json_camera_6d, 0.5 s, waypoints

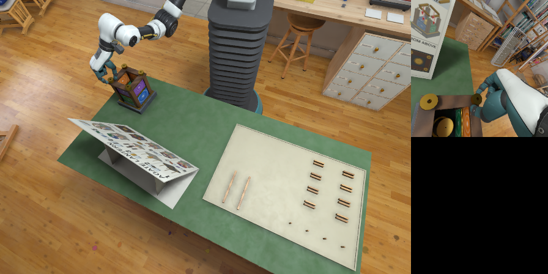R -424 -255 892, 3 48 88, -84 49 -24, 16, tips 15 23 124, 16 65 126, 7 45 70, -10 41 62, -21 40 56. Base. Camera 823, -4 -47 -88
{"arm": {"position": [-0.424, -0.255, 0.892], "rotation": [0.544, 0.726, -0.421, -0.839, 0.491, -0.237], "gripper": 0.016, "thumb": [0.015, 0.023, 0.124], "index": [0.016, 0.065, 0.126], "middle": [0.007, 0.045, 0.070], "ring": [-0.010, 0.041, 0.062], "little": [-0.021, 0.040, 0.056]}, "base": [0.000, 0.000, 0.000]}

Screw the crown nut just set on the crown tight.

{"arm": {"position": [-0.424, -0.255, 0.892], "rotation": [0.543, 0.726, -0.421, -0.839, 0.491, -0.236], "gripper": 0.002, "thumb": [0.002, 0.034, 0.124], "index": [0.029, 0.054, 0.125], "middle": [0.007, 0.045, 0.069], "ring": [-0.010, 0.041, 0.062], "little": [-0.021, 0.040, 0.056]}, "base": [0.000, 0.000, 0.000]}
